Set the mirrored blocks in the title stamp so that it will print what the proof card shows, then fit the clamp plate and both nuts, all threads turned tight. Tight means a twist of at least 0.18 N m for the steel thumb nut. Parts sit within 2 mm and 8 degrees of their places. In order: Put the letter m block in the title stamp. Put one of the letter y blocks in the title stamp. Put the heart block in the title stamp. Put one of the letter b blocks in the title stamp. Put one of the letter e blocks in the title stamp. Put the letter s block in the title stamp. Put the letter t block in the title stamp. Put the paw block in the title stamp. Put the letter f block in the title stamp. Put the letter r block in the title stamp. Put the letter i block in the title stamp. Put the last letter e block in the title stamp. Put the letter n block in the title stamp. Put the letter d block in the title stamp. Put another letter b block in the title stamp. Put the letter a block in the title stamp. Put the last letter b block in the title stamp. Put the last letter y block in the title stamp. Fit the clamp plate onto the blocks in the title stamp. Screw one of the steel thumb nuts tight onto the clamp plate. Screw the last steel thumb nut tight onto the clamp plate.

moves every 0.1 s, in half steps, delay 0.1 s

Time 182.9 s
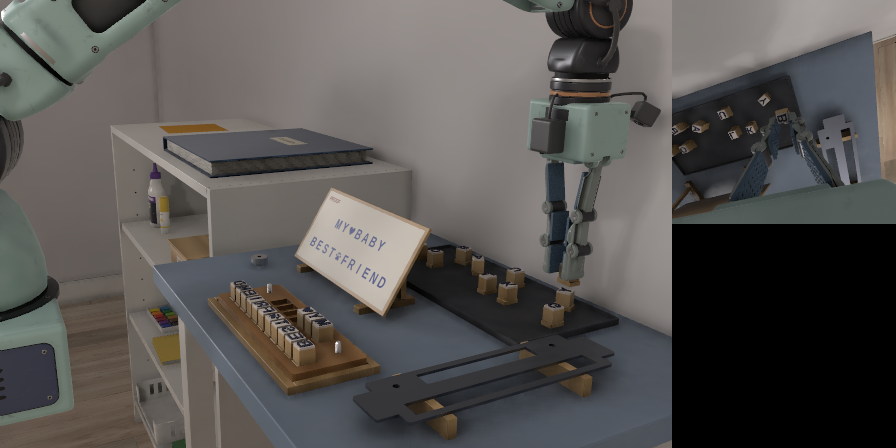C515 R562556442501600500532499405017e479458418

R400462496498554503500
R397466496501554503500
R397470496501552503500
R395474495499554502500
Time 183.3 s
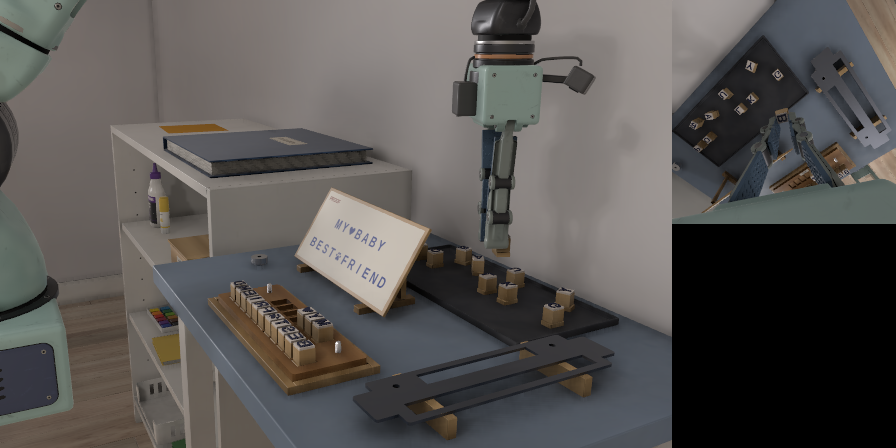C515 R540548441501600500492500400017e460443417

R397480496499554502500
R394484497501552503500
R392492496501552503500
R392500496499554502500
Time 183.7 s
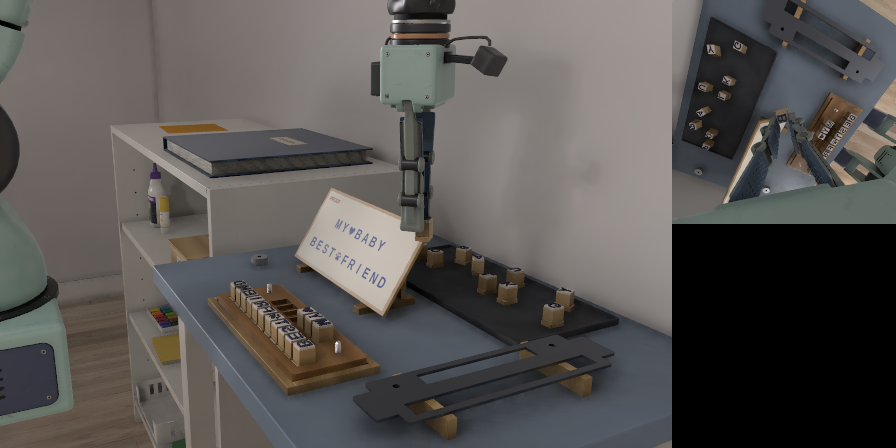C515 R517544440501600500454501411017e441434412

R397516496499554502500
R401532497501554503500
R417558498501554503500
R439578498499550502500
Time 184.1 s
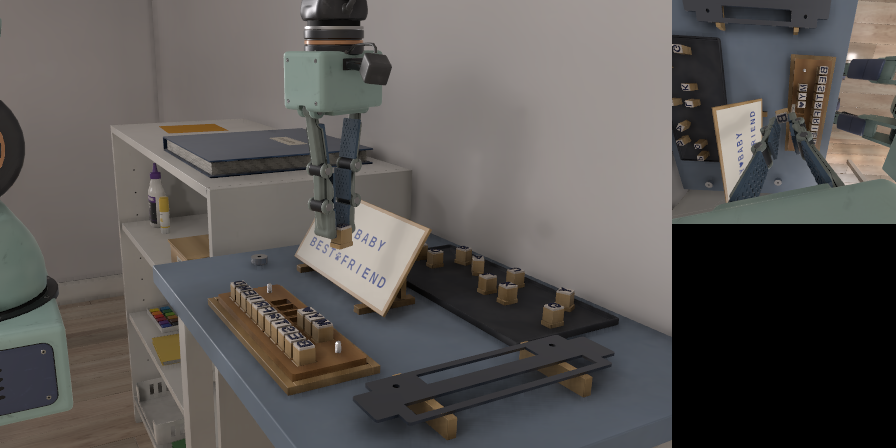C515 R495549439501600500422501437017e429431407

R469580499499534502500
R488570499500518500500
R498548499500508500500
R500524500
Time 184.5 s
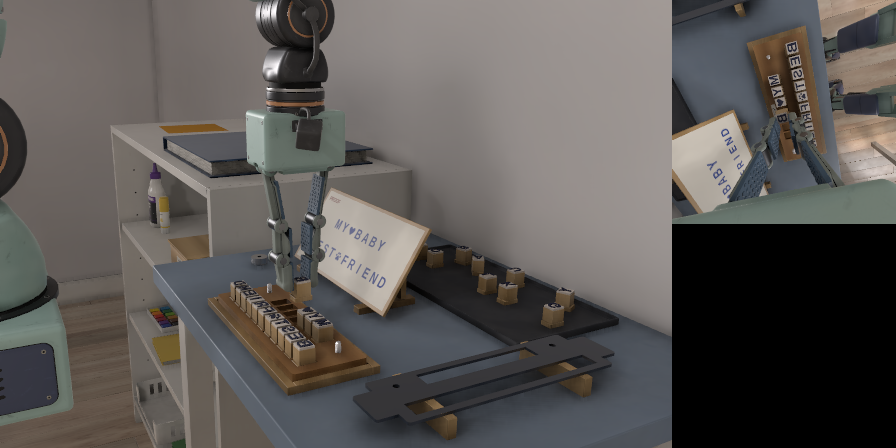C515 R489566439500600499411500455017e435433412

R500508500
hold
hold
R500504500
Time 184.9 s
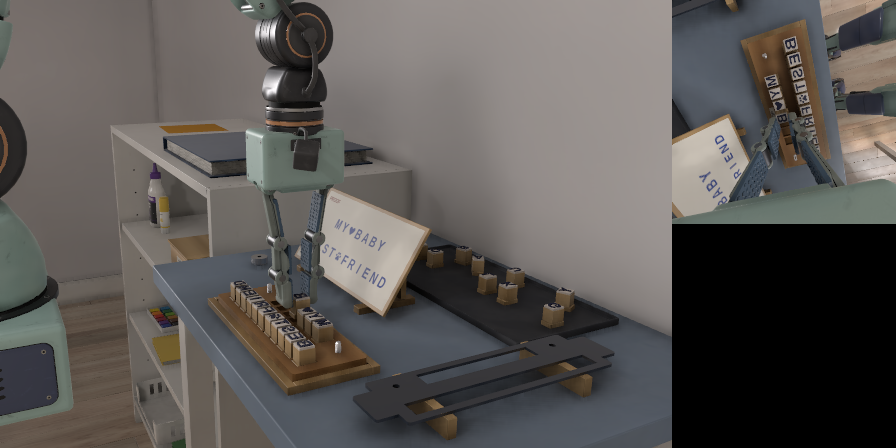C515 R489567439500600499410500456017e436433412

R499506502502500501500
R499508502
R500508500
R500508500
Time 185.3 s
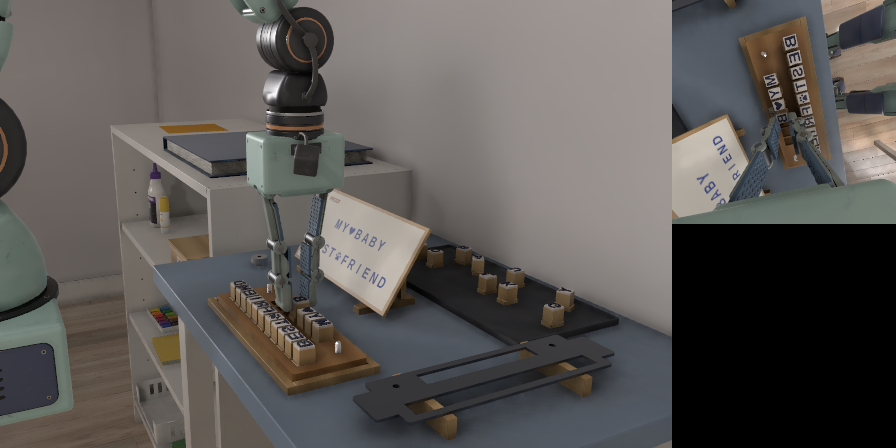C515 R489569439500600500410500456017e437434413

R500508500
R500506500
hold
hold
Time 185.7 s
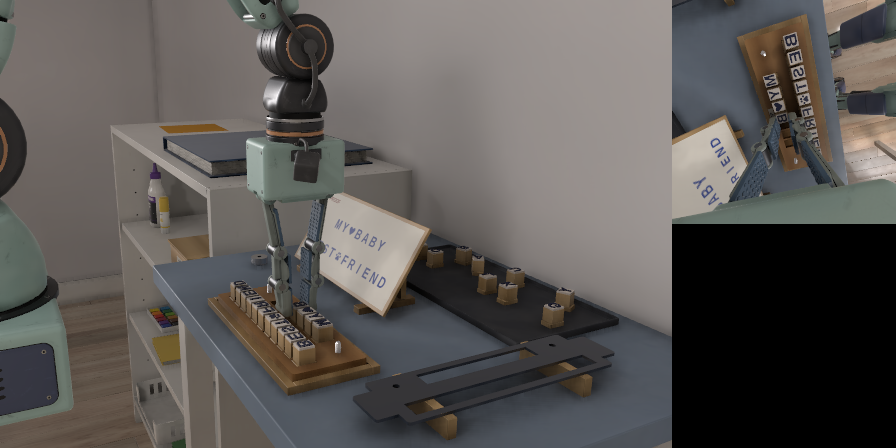C515 R489570439500600500410500456017e438434414

R500500500500500500510
R500500500500500500508
hold
hold
R500494500500498500500
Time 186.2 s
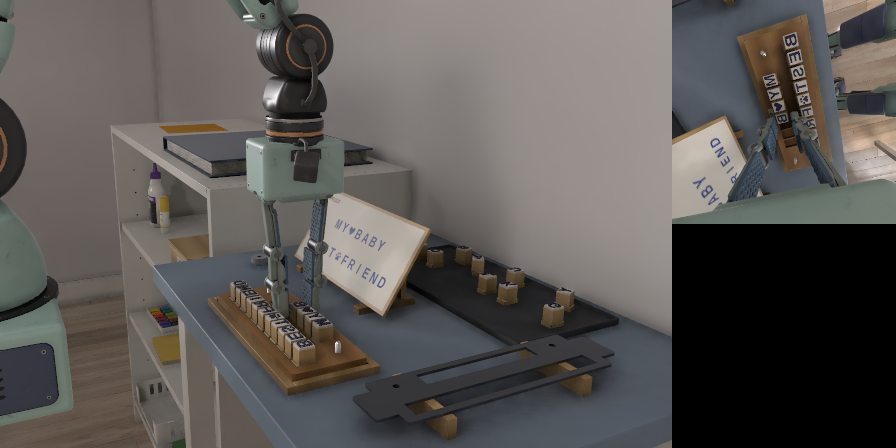C515 R489570439500600500410500456025e438434414

R503464502500494500500
R510432507500488500500
R526416519500478500500
R544418534500472500500
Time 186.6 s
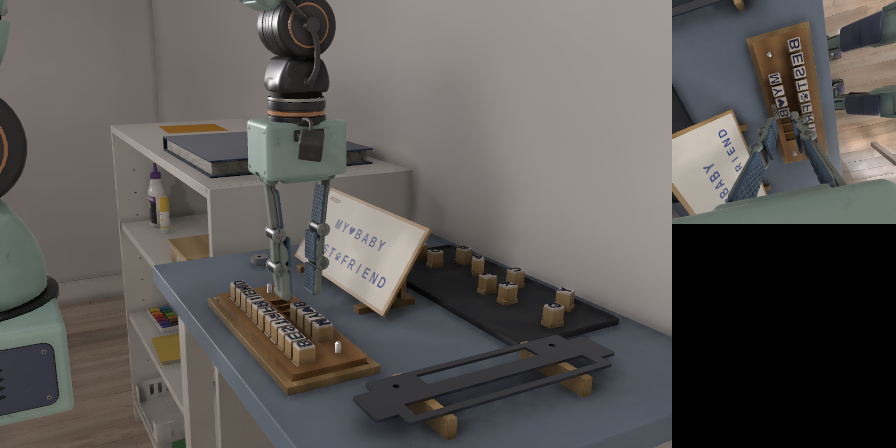C515 R491560440500600500413500450025e432432409

R564432548500468500500
R576448555500468500500
R586464562499468502500
R589476564500468500500
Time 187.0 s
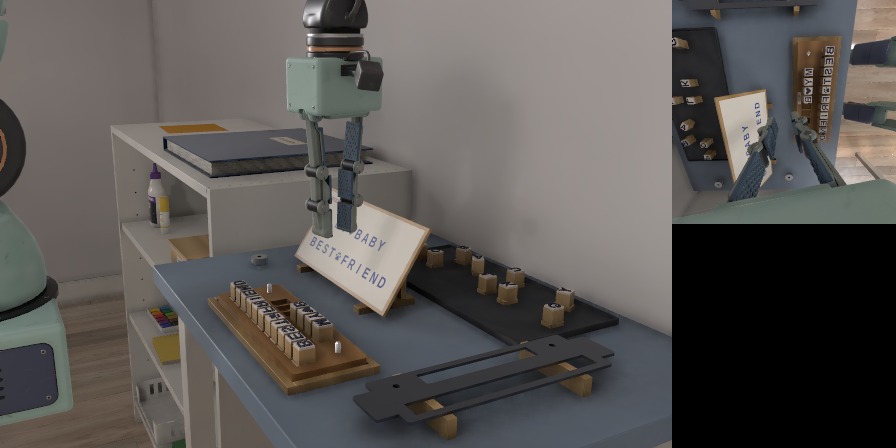C515 R505546450500600500427500431025e440435415

R589488564500468500500
R588496566501468498500
R590506567501466498500
R589514564501468498500
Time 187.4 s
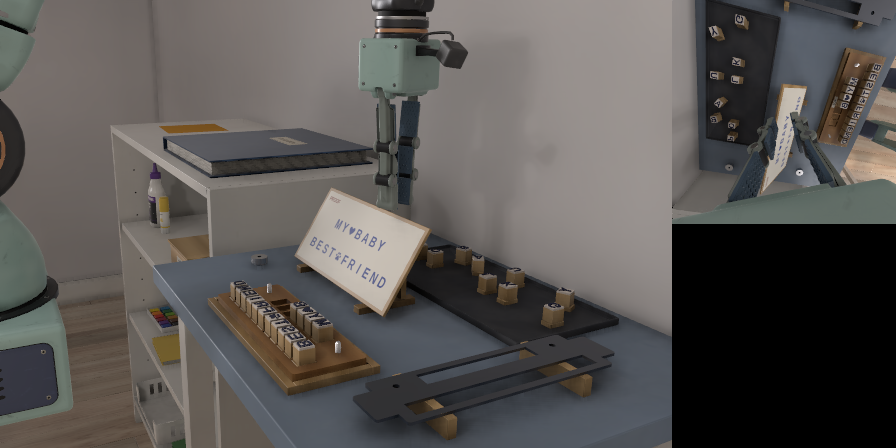C515 R524543465499600499446499416025e456443425

R589524564501468498500
R586532562501468498500
R581546559501468498500
R573560553502468497500
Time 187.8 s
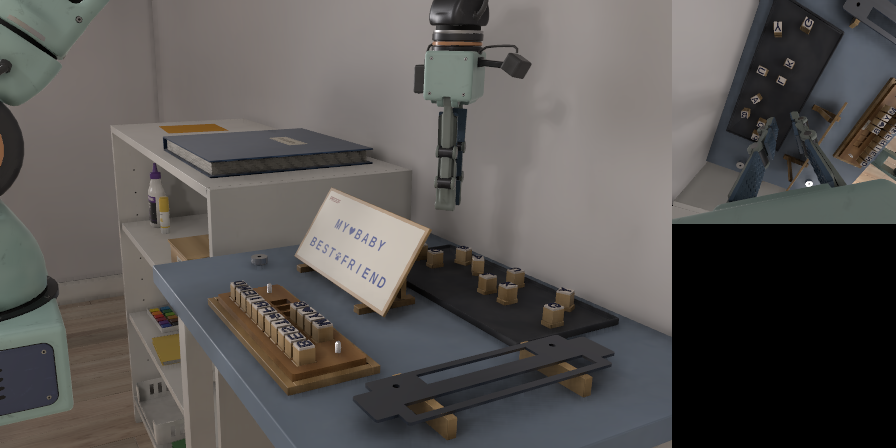C515 R542549478499600499468499405025e473460435

R552570537502474497500
R532568521501480498500
R513548509501488498500
R503526502
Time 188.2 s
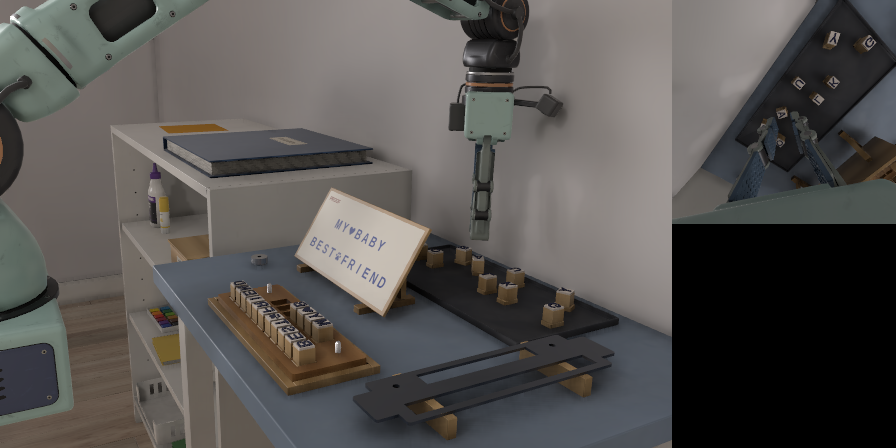C515 R552563485499600499486499401025e481472440

R500510500
R500502500
hold
hold
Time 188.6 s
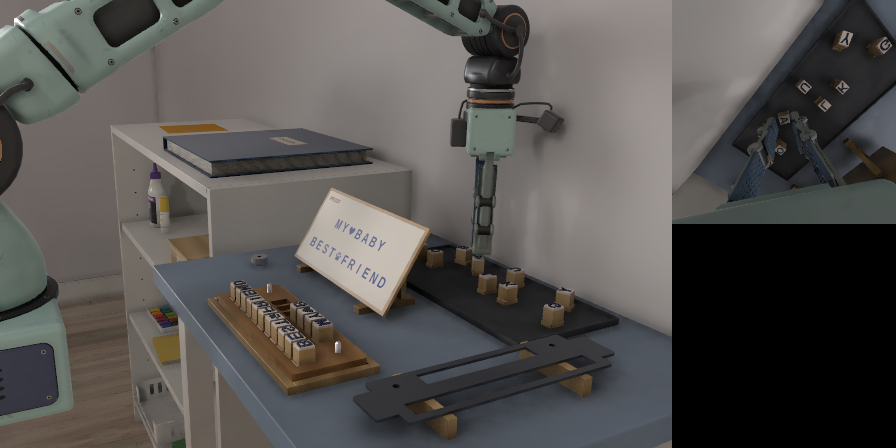C515 R552565485500600499487499401025e481472440

hold
R500512500
R500522500
R500528500
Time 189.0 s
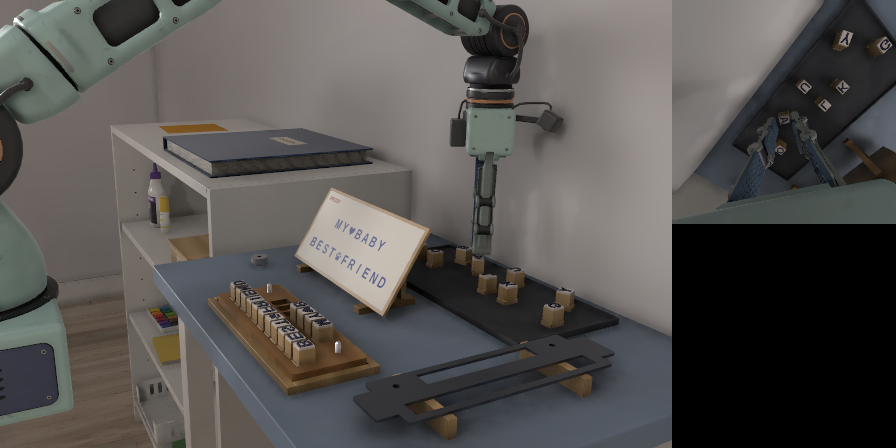C515 R552566485500600499486499401025e482473440

R499524502
R499516502
R500508500500500500484
hold
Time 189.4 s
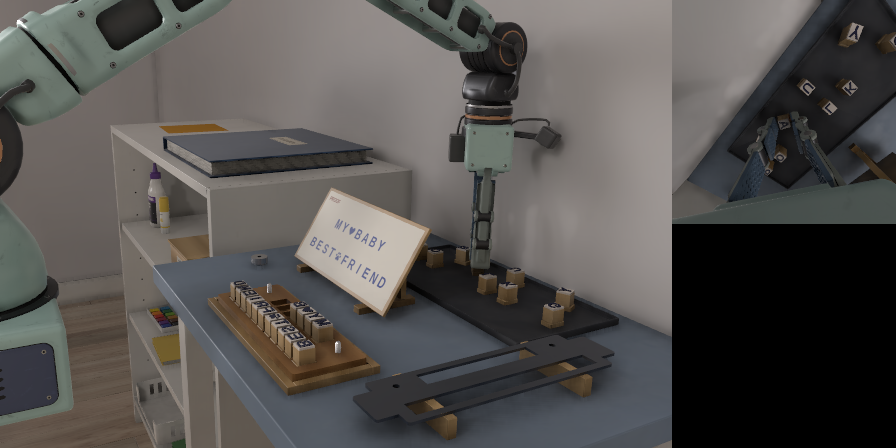C515 R552571486500600499486499401025e482474441

hold
hold
R500494500500498500500
R500466500500494500500
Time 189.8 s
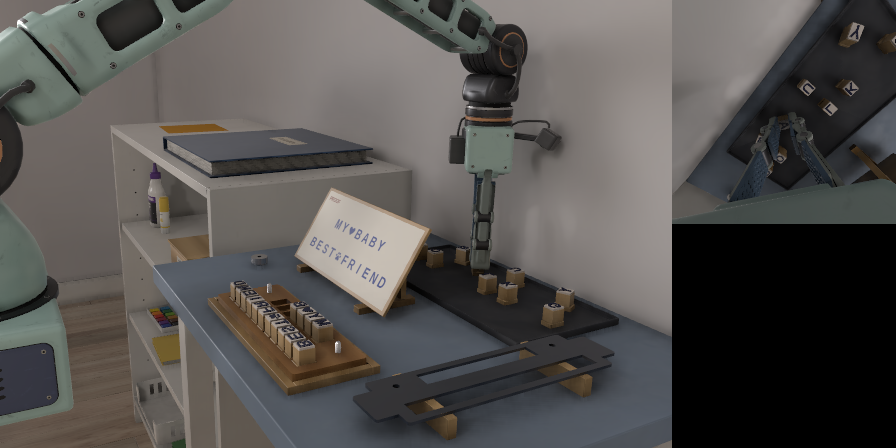C515 R552571485500600499487499401017e482474440

R497434498500488500500
R485414490500466500500
R468410479500442500500
R448420466500432500500
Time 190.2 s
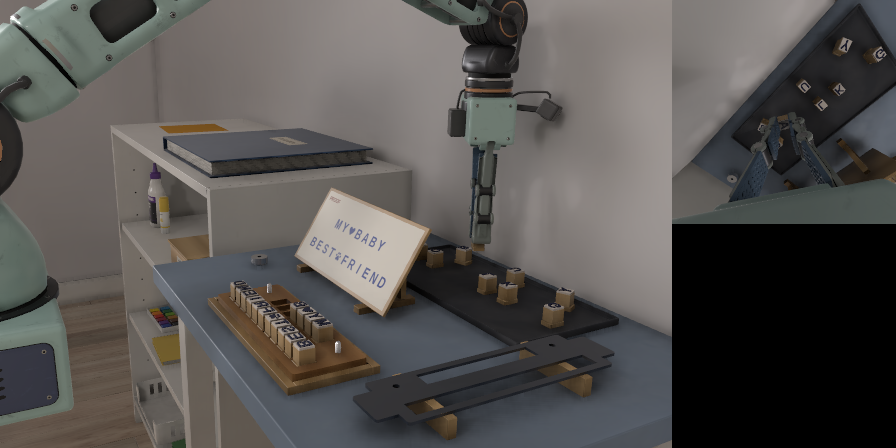C515 R550556484501600500505500400017e477465436

R432436455501430503500
R420454447499432502500
R417466445499432502500
R413478442499430502500
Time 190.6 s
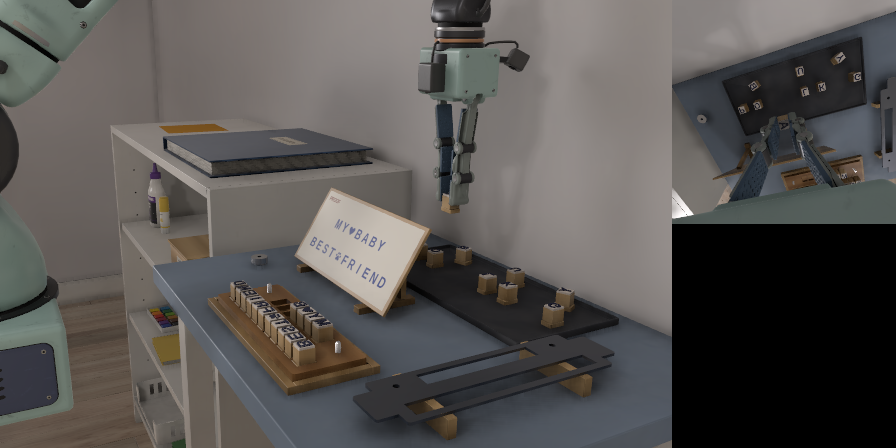C515 R535544474501600500554499416017e464448423

R413488440498430503500
R411496438499430502500
R412504441499432502500
R413512442499432502500
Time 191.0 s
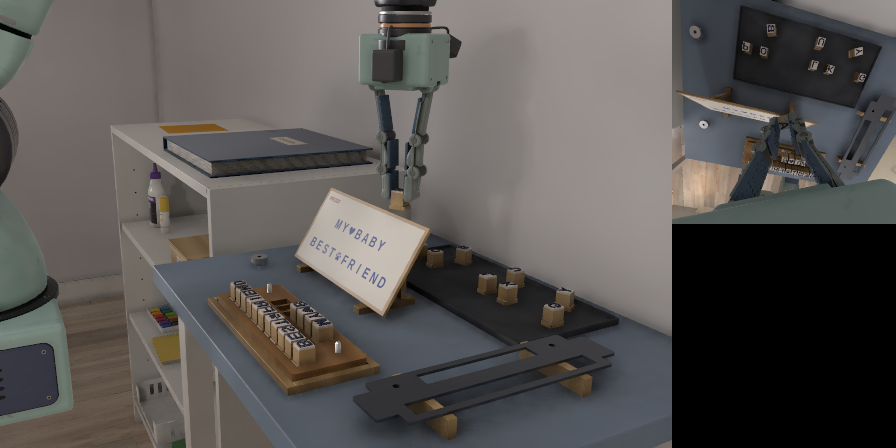C515 R516542461501600500589499454017e448437412

R415520443499432502500
R418530443499432502500
R421542445499430502500
R430558453499430502500
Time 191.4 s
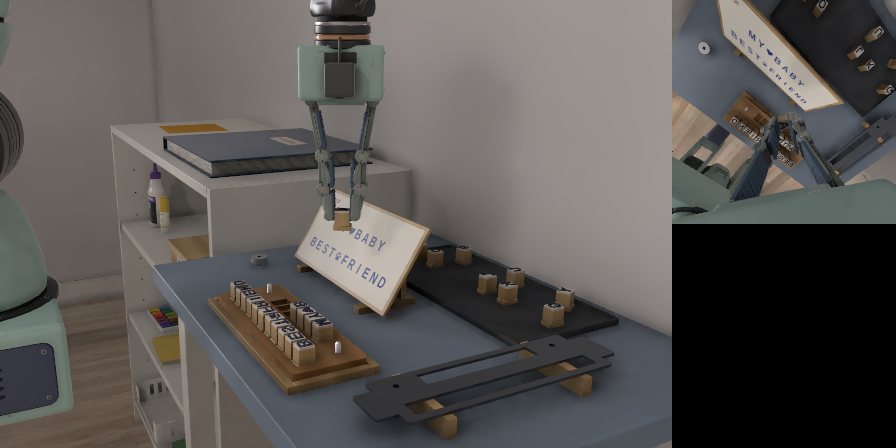C515 R498548448501600500600499504017e434432406

R445570463499436502500
R467574478499454502500
R485568490500476500500
R496546499500492500500
